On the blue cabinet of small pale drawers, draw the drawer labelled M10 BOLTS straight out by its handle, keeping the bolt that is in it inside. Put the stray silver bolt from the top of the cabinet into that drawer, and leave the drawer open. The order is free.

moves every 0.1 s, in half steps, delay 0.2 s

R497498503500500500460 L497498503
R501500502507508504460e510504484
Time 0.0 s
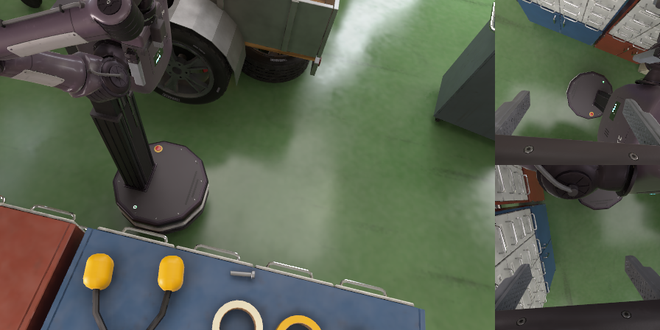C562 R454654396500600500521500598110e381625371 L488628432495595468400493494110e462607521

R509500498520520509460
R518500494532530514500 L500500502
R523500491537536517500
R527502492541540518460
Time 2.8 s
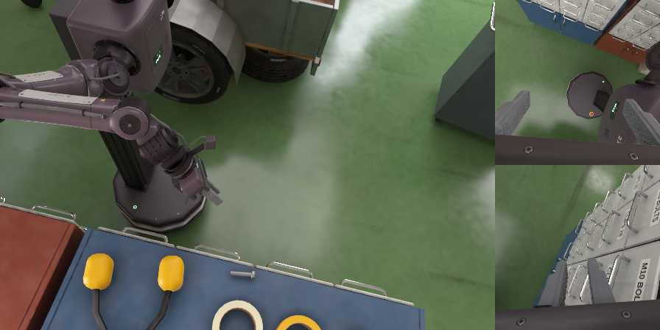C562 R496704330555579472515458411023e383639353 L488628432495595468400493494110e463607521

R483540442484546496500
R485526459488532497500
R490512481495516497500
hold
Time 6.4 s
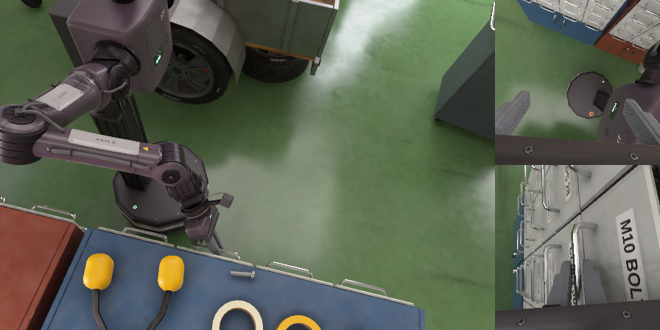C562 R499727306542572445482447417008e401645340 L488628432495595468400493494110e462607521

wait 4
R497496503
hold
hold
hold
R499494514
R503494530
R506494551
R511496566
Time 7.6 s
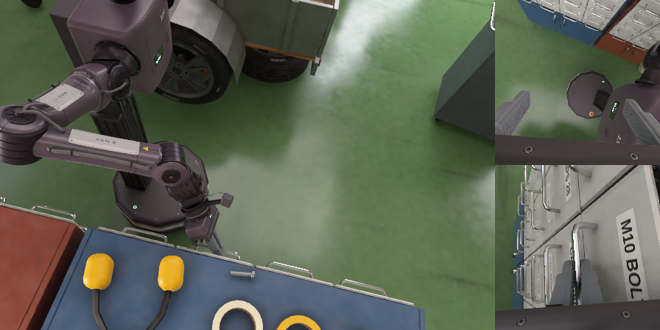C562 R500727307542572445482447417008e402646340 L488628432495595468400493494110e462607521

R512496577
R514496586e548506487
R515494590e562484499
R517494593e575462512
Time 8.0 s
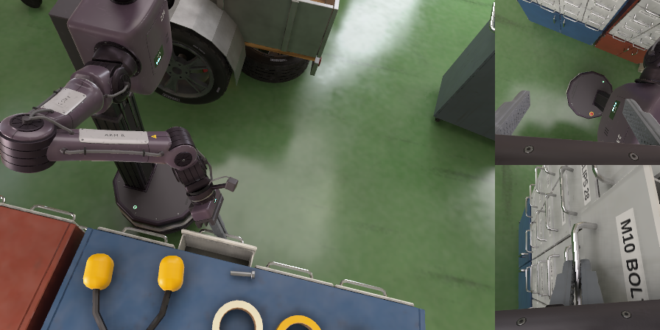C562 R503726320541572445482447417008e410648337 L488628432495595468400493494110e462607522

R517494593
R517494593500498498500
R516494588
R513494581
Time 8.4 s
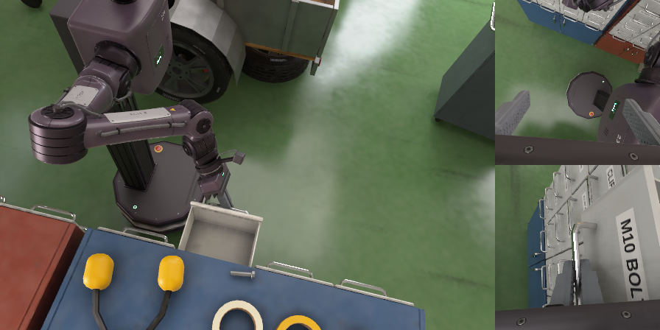C562 R507726339541572444482447417008e429637343 L488628432495595468400493494110e462607522

R510494568
R507496555
R504496542
R501496529
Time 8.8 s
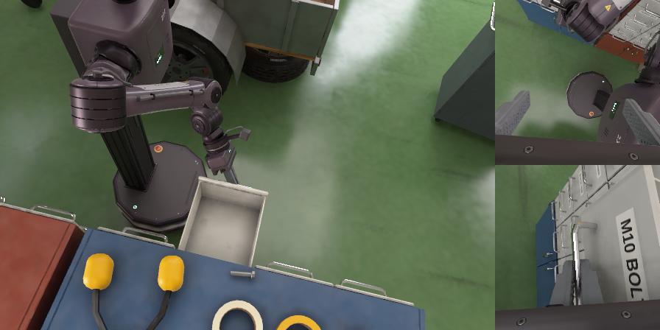C562 R510726355541572445482447417008e443630353 L488628432495595468400493494110e462607521

R498496516
hold
hold
R497498503500500500500
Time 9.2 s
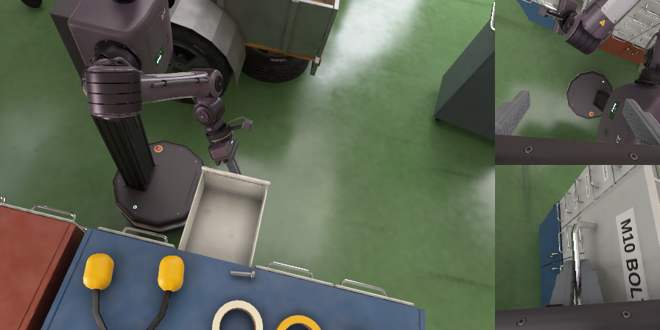C562 R511726359541572445482447417008e446628356 L488628432495595468400493494110e462607521

hold
hold
hold
R499498504
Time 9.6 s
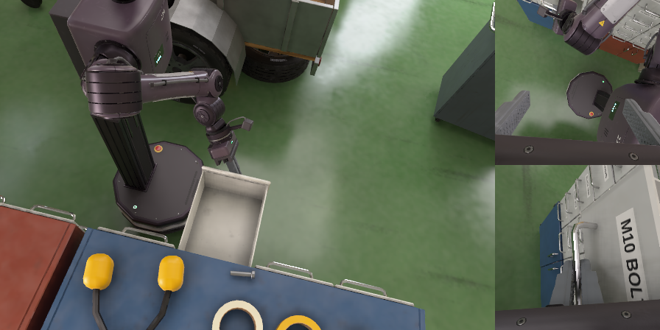C562 R511726360541572445482447417008e446628356 L488628432495595468400493494110e462607521

hold
hold
R498498501
R498498501500500500515
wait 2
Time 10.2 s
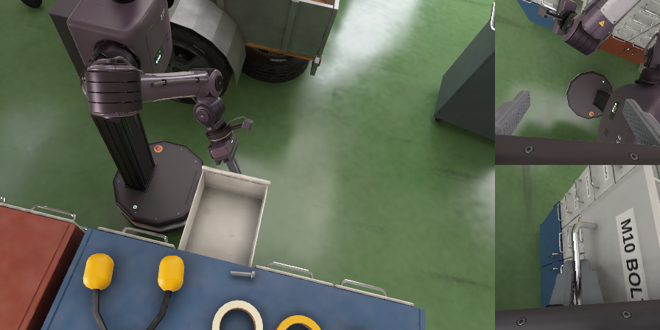C562 R511726360541572445482447417008e446628356 L488628432495595468400493494110e462607521

hold
hold
R491486510
R480466524
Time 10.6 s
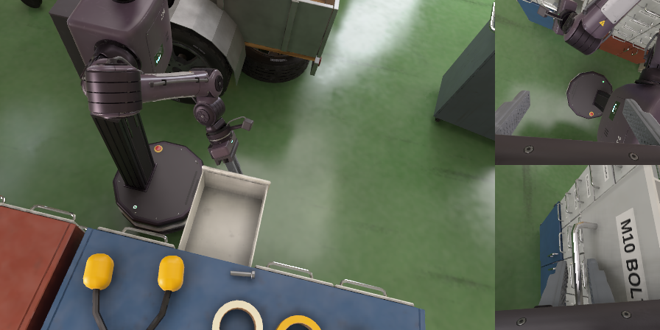C562 R511726360541573445482447417023e446629356 L488628432495595468400493494110e462607521

R494454525503496497500
R526450519510494492500
R557444512519492488500
R575436506524488485500
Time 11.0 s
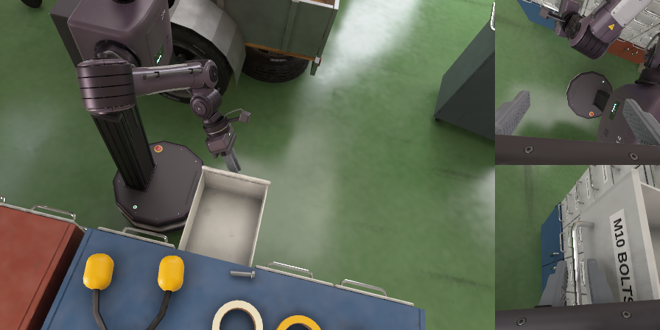C562 R511719363544573447483449416023e440626355 L488628433495595468400493494110e462607521

R579430499524488485500
R574426491522488487507
R562432474517492490500
R546444445516496494500
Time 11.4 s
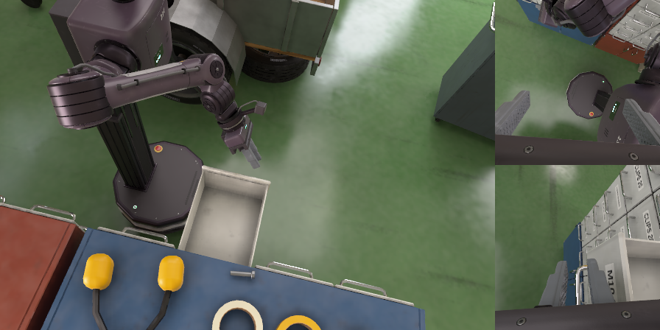C562 R527705363555576464485467407023e430631348 L488628432495595468400493494110e462607521

R527462422515500499500e482536471
R510478408516504504500
R495486402515504508500
R483484401512504509500
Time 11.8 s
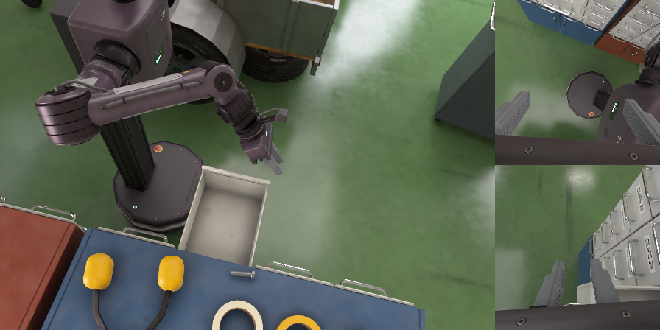C562 R536695347557579476486480403030e426638342 L488628432495595468400493494110e462607521

R471482407511504507500
R464480411509502506500
R457480413509502506500
R453480413509502506500
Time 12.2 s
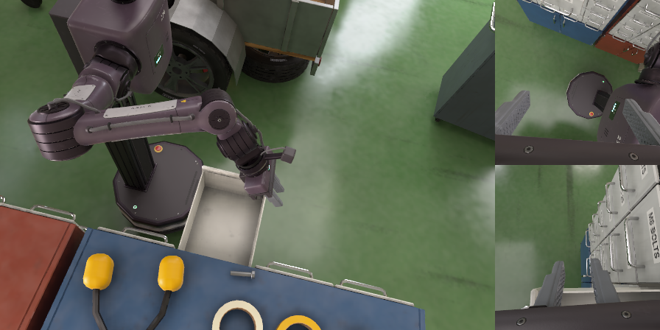C562 R532692327552583482485488402030e421642339 L488628432495595468400493494110e462607521

R453480414509502504500e495508495
R450482416509502504500e500502498
R449482415507500504500e502484509
R446480417506500501500e507480512
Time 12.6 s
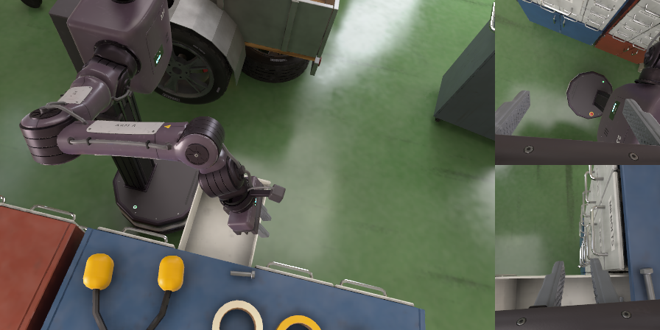C562 R522688308549587488485495401030e418643339 L488628432495595468400493494110e462607521

R449480430504500501500
R461486449504502501500
R476490472
R490496489
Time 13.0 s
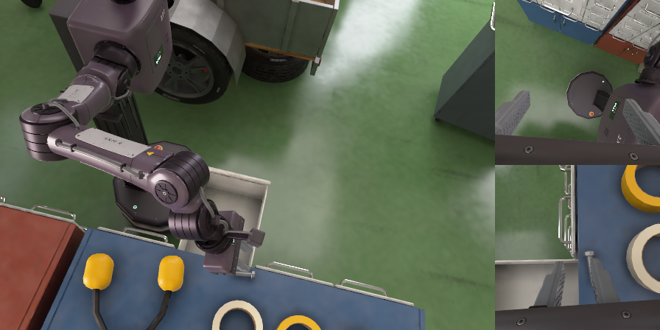C562 R511684290548588492485500401030e420640341 L488628432495595468400493494110e462607521

hold
hold
hold
hold
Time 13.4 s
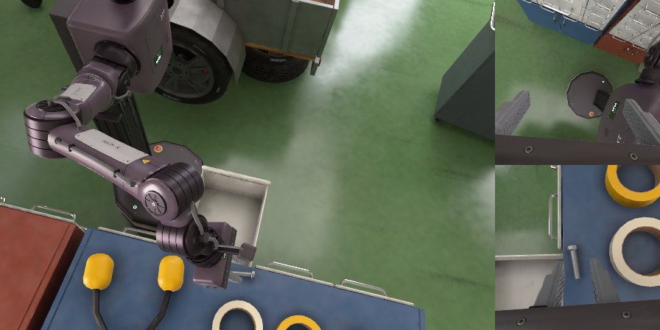C562 R510684287547588493484500401030e420639341 L488628432495595468400493494110e462607521

hold
R497498505
R497500505
hold
hold
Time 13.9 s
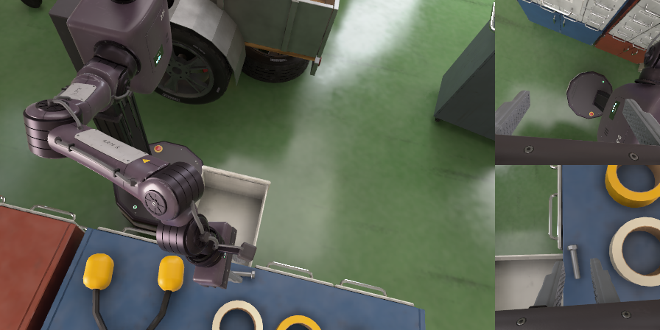C562 R509684287547588492484500401030e420640341 L488628432495595468400493494110e462607521

R499500504500498500500
R502516507500494500500
R506536508500490502500
R509546506500488502500
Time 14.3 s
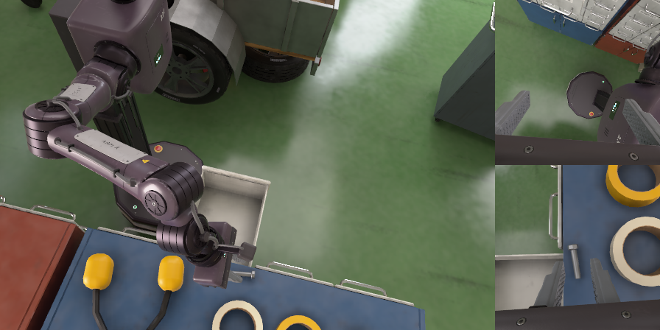C562 R510685287547588493485500401030e420640340 L488628432495595468400493494110e462607521

R509544506500490500500
R509536506500494500500
R507528504
R505520505
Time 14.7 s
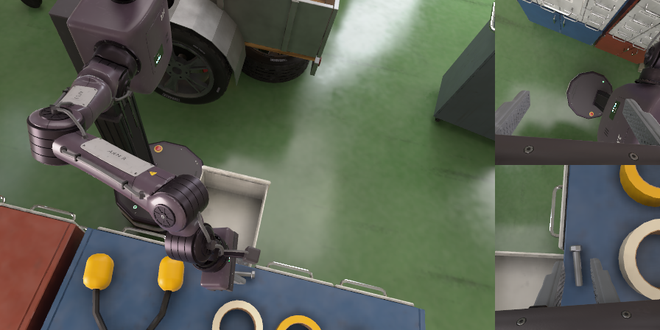C562 R512695288547588497493500400030e421644338 L488628432495595468400493494110e462607521

R503512505
hold
hold
R497498503500500500470
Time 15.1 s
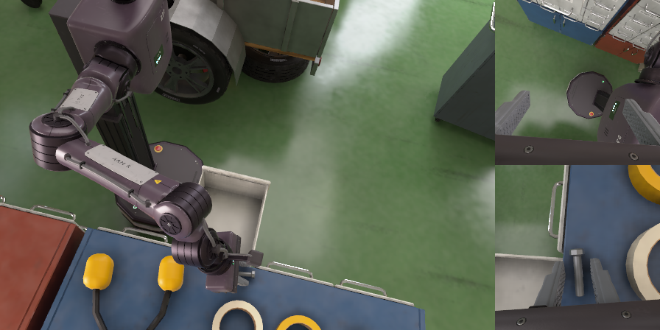C562 R514699288546589497493500400030e421645338 L488628432495595468400493494110e462607521

hold
hold
hold
hold
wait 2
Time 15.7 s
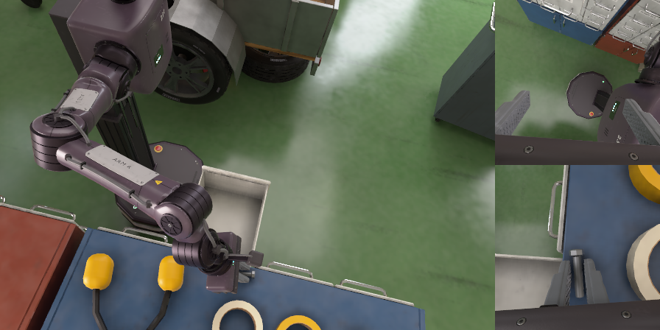C562 R514699288546589497493500400008e421645338 L488628432495595468400493494110e462607521

hold
R499466504
R498438508
R496442532498504500500
R494466560498510500500
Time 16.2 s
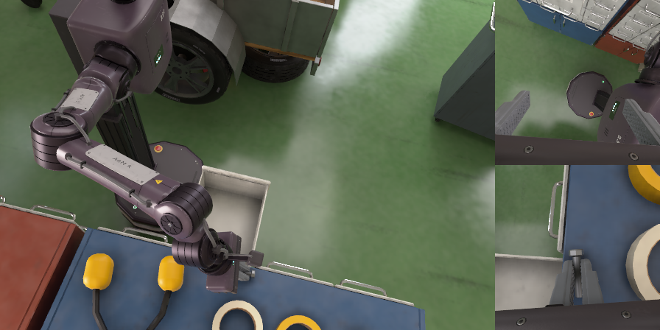C562 R514695288547588497493500400008e423642340 L488628432495595468400493494110e462607521

R490486584500516500500
R489500598502518500500e451510496
R490510599500516500500e459506500
R490520590500514500500e468500505
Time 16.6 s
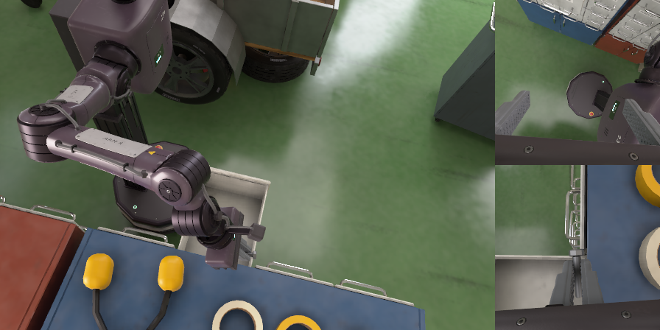C562 R513689305546588491483499402008e413643339 L488628432495595468400493494110e462607521

R493538572502512500500e480510499
R496554550502508500500e488526489
R498574526500504500500e495540480
R498586510
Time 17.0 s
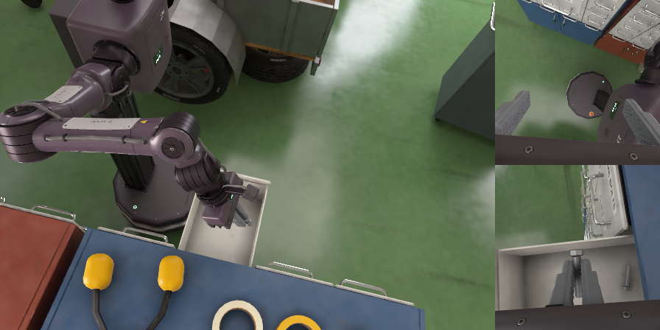C562 R511696319545588487474499403008e407646339 L488628433495595468400493494110e462607521

R495592503
R495588503500500498500
R497574505
R499556506500500500500
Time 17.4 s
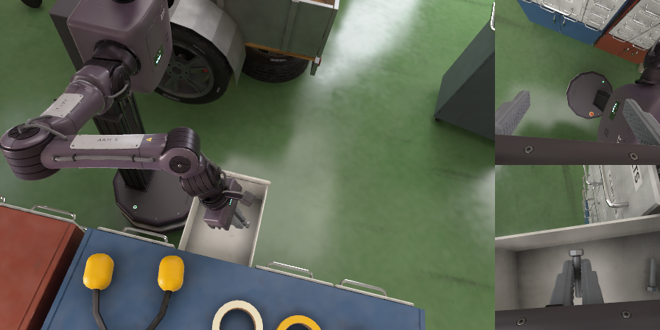C562 R511715321545588487473500404008e406657334 L488628432495595468400493494110e462607521

R497540505
R495526503
R498512501
hold
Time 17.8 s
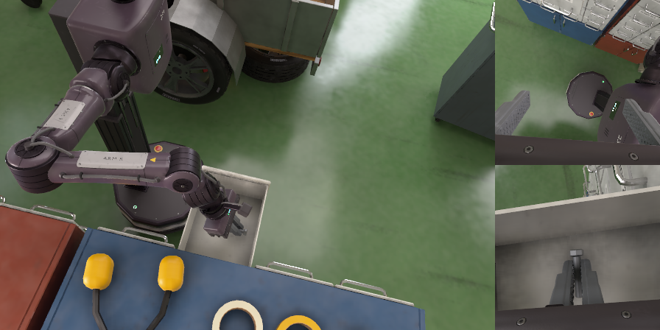C562 R511727321545588487473500404008e406662333 L488628432495595468400493494110e462607521

hold
hold
hold
hold
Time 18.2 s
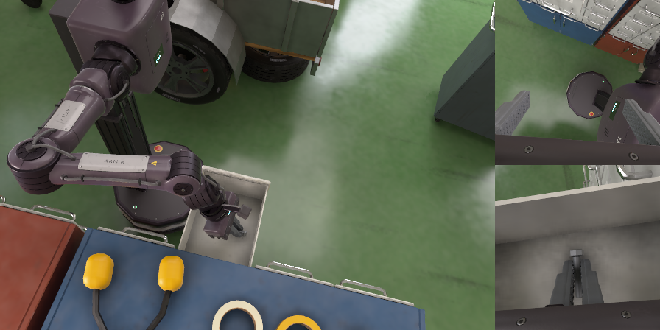C562 R512728321545588487473500404008e406662333 L488628432495595468400493494110e462607521

R497498503500500500518
hold
hold
hold
hold
